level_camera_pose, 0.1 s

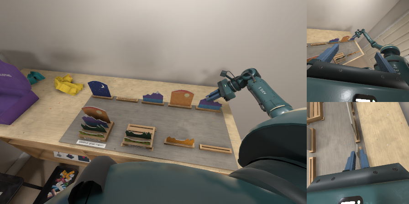R 310 495 490, -63 77 10, 15 0 99, 15. L -298 80 202, 84 32 44, 54 -40 -74, 110. Base. Head -21 47. Camera 604, 0 73 68, 100 0 0
R577624372437577510515500599015 L426520301584532544554460426110 B500500500 E500500

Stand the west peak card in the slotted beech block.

R577628372437577510515500599015 E500499
